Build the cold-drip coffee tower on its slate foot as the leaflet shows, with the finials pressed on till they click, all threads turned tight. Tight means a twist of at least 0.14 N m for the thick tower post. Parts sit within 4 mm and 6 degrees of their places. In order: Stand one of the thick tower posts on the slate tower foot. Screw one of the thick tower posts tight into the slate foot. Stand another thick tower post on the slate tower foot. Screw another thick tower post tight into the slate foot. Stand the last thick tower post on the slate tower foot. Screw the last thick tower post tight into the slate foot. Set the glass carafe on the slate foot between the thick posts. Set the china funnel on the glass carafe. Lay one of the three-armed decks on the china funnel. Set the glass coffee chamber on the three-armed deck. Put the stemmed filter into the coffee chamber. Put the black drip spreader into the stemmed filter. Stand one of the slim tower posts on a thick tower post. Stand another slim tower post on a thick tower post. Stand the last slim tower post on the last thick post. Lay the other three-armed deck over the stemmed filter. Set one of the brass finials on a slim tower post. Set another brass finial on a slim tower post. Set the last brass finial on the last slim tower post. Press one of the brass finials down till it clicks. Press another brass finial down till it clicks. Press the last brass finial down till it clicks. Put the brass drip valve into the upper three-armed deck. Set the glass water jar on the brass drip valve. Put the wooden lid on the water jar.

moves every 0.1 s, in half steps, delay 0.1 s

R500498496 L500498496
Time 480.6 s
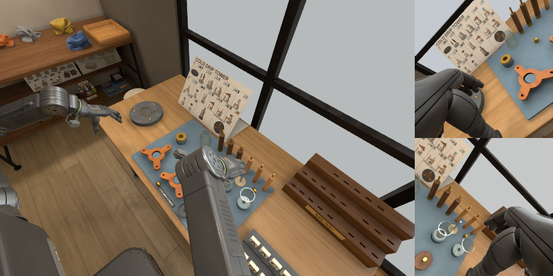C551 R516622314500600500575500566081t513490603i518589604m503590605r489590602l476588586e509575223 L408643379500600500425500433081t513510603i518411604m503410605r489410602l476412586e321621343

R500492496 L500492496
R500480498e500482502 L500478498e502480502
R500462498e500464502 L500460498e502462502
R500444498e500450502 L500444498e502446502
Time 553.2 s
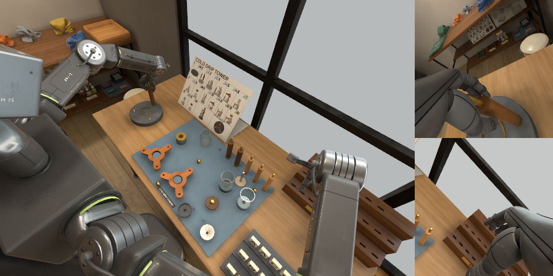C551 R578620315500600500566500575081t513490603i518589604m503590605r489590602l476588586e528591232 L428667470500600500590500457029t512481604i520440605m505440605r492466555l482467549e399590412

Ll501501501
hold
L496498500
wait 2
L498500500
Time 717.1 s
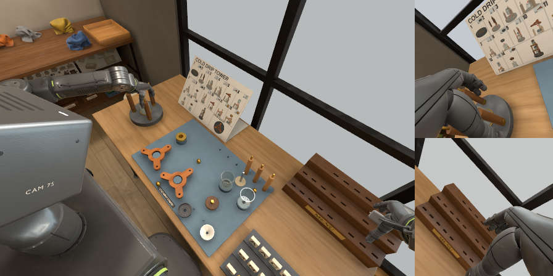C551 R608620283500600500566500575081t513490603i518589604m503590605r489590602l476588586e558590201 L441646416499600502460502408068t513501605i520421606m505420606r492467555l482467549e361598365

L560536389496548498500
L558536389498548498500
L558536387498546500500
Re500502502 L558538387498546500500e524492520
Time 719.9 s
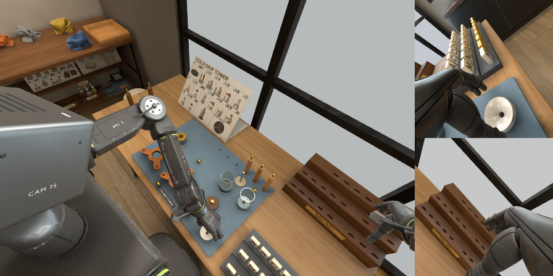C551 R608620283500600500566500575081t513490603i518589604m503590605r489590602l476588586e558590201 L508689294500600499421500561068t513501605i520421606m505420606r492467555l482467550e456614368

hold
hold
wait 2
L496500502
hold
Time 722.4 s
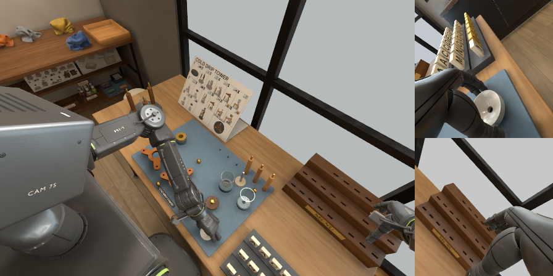C551 R608620283500600500566500575081t513490603i518589604m503590605r489590602l476588586e558590201 L507696294500600501421499561058t513497605i520426605m505426606r492467555l482467550e453623367

Lt500497500i500504500m500505500
Lt500497500i500505500m500505500
Lm500505500
Lt500497500i500505500m500506500
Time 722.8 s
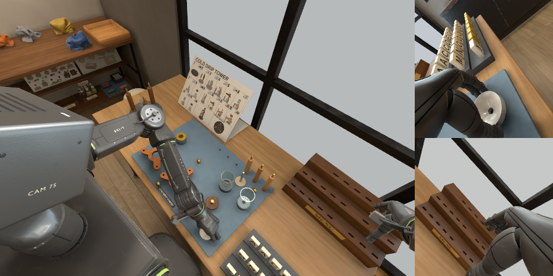C551 R608620283500600500566500575081t513490603i518589604m503590605r489590602l476588586e558590201 L507696294500600501421499561050t513494605i520431606m505432606r492467555l482467550e453623367

Lt500502500i500505500m500500499
Lt500501500i499500500m500501500
Lt500493500i499501500m500503499
Lt501486499i499504499m500507498r500500498l500500498
Lt501483499i500506499m500508498
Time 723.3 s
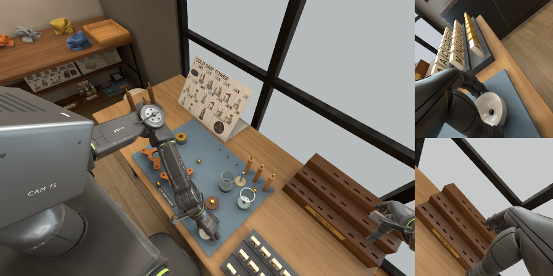C551 R608620283500600500566500575081t513490603i518589604m503590605r489590602l476588586e558590201 L507696294500600501421499561049t513495605i520433606m505433605r492467555l482467550e453623367

Li500507499r500500497l501500498
L498494500t500484498i500508499m500509498l501500498
L496476504500498500500r500500498
L490452512500494500500r500500498l500500498
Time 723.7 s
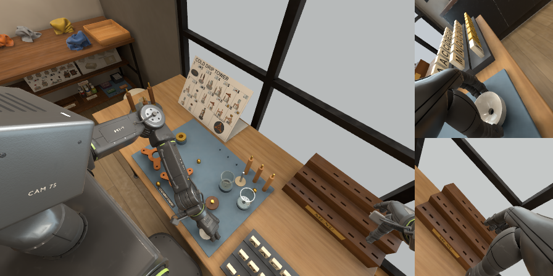C551 R608620283500600500566500575081t513490603i518589604m503590605r489590602l476588586e558590201 L507696294500600501421499561047t513493605i520434605m506434605r492467552l483467547e453622368

L478430534500484500500r500500498l500500498
L463420561500472500500
L449422585500464500500r500500498l500499498e409456557
L441432601500458500500e393454556
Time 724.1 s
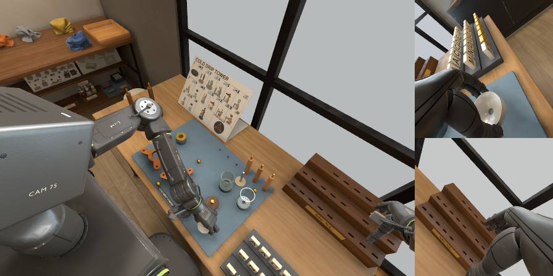C551 R608620283500600500566500575081t513490603i518589604m503590605r489590602l476588586e558590201 L503684301500600501415499552047t513493604i521434605m506434605r492467550l482467545e443615375

L437440607500456500500
L438448611500454500500r500499499l500499499
L436452611502454500500
L436456613502454502500
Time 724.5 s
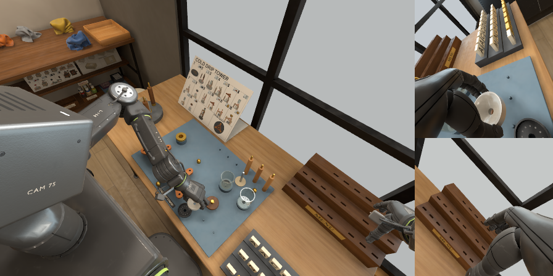C551 R608620283500600500566500575081t513490603i518589604m503590605r489590602l476588586e558590201 L493674320500600500404500528047t513493604i521434605m506434605r492466549l482466543e421609383

L434460615502454502500e364462506
L434462617500452500500r499499499e364458494
L434462617500452500500e368464482
L434462615500452500500
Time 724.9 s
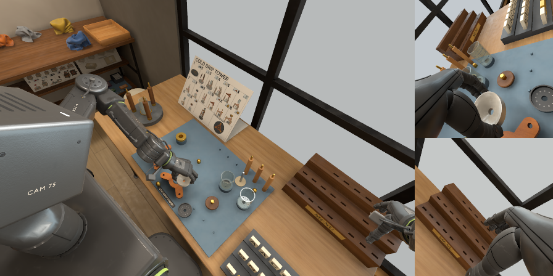C551 R608620283500600500566500575081t513490603i518589604m503590605r489590602l476588586e558590201 L482667340500600501400500500047t513493604i521434605m506434605r492466548l482465543e397602382

L434462615500452502500
L434462615500452502500
L434462617502452500500
L434462617502454500500
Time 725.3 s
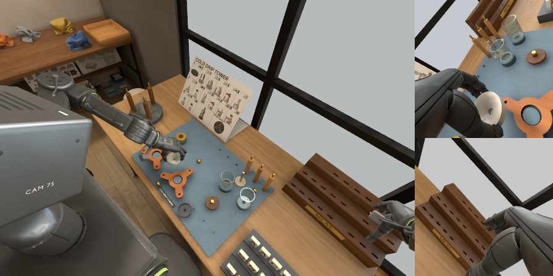C551 R608620283500600500566500575081t513490603i518589604m503590605r489590602l476588586e558590201 L471660360500600500404500472047t513493604i521434605m506434605r491465548l482465543e376599375

L434462617502454500500
L434462617500452500500
L434462617500452502500
L434462617500452502500
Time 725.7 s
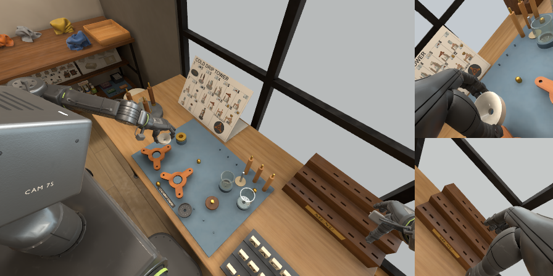C551 R608620283500600500566500575081t513490603i518589604m503590605r489590602l476588586e558590201 L458653383500600500418500443047t513493604i521434605m506434605r491465548l482465543e364599367

L434462617502452500500
L434462617502452500500
L432462615502452500500
L434462615502452500500
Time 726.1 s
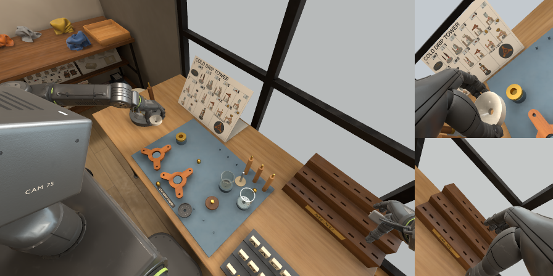C551 R608620283500600500566500575081t513490603i518589604m503590605r489590602l476588586e558590201 L449647400500600500434500425047t513493604i521434605m506434605r491465548l482465543e359599364

L434464617502452500500
L434466617502452500500
L434472617502452502500
L432480617502452502500
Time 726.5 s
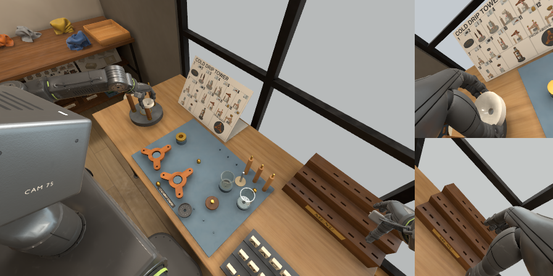C551 R608620283500600500566500575081t513490603i518589604m503590605r489590602l476588586e558590201 L438641420500600500458500409047t513493604i521434605m506434605r491465548l482465543e360598364

L434494617502452502500
Re498500502 L434510615502452500500e534488528
L437536607502454500500
L443560597502458500500
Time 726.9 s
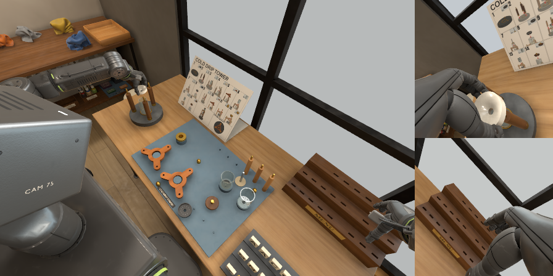C551 R608620283500600500566500575081t513490603i518589604m503590605r489590602l476588586e558590201 L426641441500600500485500401047t513493604i521434605m506434605r491465548l482465543e365597369

L455590577502462502500
L467606554502468502500
L478600532
L488578514504490500500
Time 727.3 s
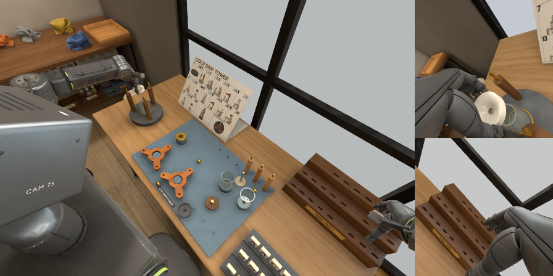C551 R608620284500600500566500575081t513490603i518589604m503590605r489590602l476588586e558590201 L419657454500600499506499400047t513493604i521434605m506434605r491465548l482465543e373599373

L494548504
Lt502484499i499507499r500499499l500499500
hold
hold
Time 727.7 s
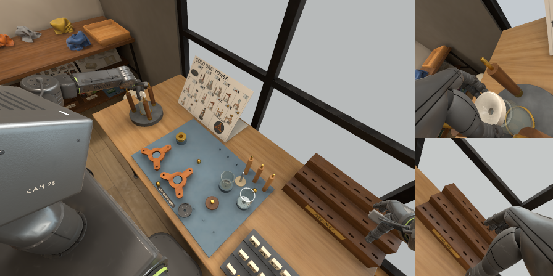C551 R608619283500600500566500575081t513490603i518589604m503590605r489590602l476588586e558590201 L418665455500600501509501400047t513493604i520434605m506434605r491465547l482465543e374600374

hold
hold
hold
L500496496t499484499r500499500
hold
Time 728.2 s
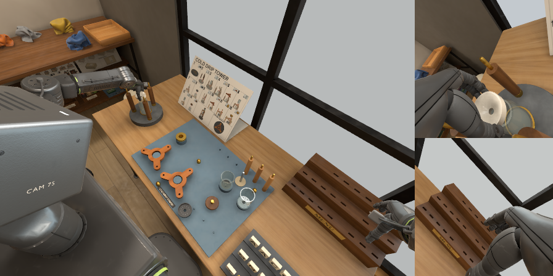C551 R608620284500600500566500575081t513490603i518589604m503590605r489590602l476588586e558590201 L418665455500600501509501400047t514493605i520434605m506434605r491464547l482464543e374600374

hold
L500498498
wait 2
L500500500
L500504500
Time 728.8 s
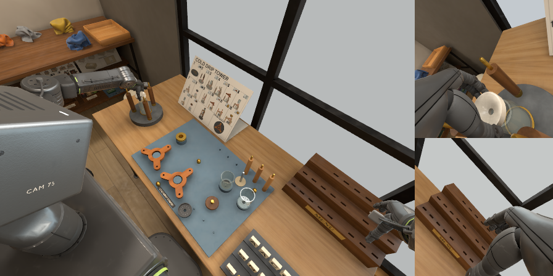C551 R608620284500600500566500575081t513490603i518589604m503590605r489590602l476588586e558590201 L419665455500600501509501400047t513493605i520434605m506434605r491464547l482464543e374600374

L502508502498500500500
L502512502
L502512504
L500512502
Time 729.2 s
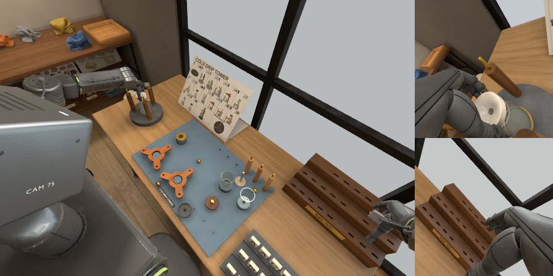C551 R608620284500600500566500575081t513490603i518589604m503590605r489590602l476588586e558590201 L419667455500600500509500400047t513493605i520434605m506434605r491464547l482464543e376601375

L500512502
L500512500
L500512498
L498512498
